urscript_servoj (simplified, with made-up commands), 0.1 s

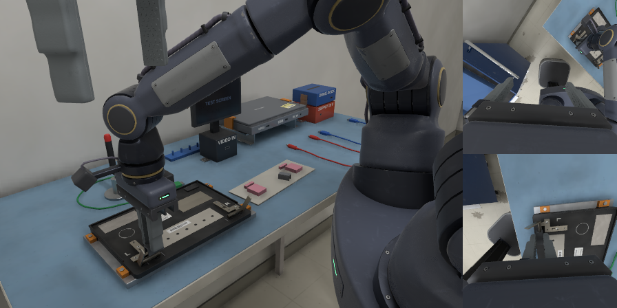R joints -64 76 -59 85 48 59 125, 473 47 63, 0 0 -100, 81 -58 0, 14. L joints -8 0 5 89 -20 95 12, 366 256 391, 0 0 -100, 0 -100 0, 110. Torso joints 570. Base. Camera 230 501 435, 20 -89 -40, -98 -21 -2
right: servoj([-1.1150, 1.3288, -1.0229, 1.4821, 0.8418, 1.0278, 2.1835])
right: rq_move(223)
left: servoj([-0.1370, -0.0007, 0.0827, 1.5598, -0.3423, 1.6573, 0.2030])
left: rq_move(0)
set_torso([0.570])
set_base([0.000, 0.000, 0.0000])

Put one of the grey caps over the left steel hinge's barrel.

right: servoj([-1.1071, 1.3362, -1.0144, 1.4821, 0.8442, 1.0170, 2.1719])
right: rq_move(232)
set_base([0.000, 0.000, 0.0002])
